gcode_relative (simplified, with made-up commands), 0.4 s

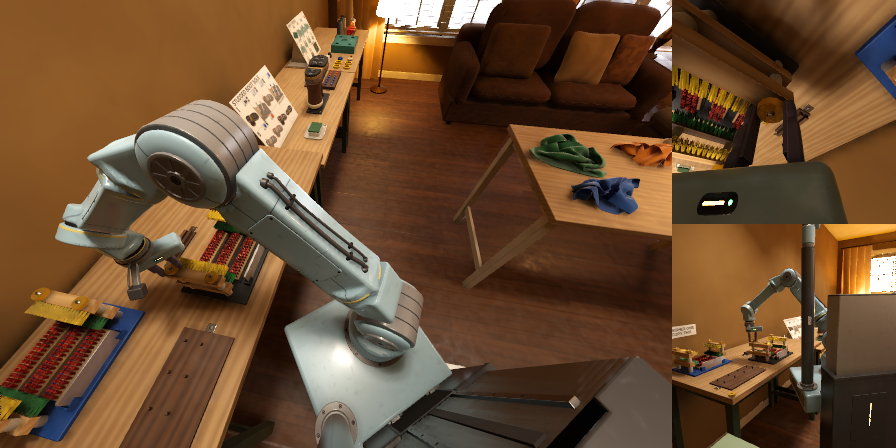R 415 419 940, 0 0 -100, -16 99 0, 27. Camera 4 150 1463, 52 -28 -81, -47 -88 0

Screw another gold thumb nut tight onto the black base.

G91 G1 X9.7 Y-4.1 Z-0.1 A0.1 B0.1 C-51.2 S0.9
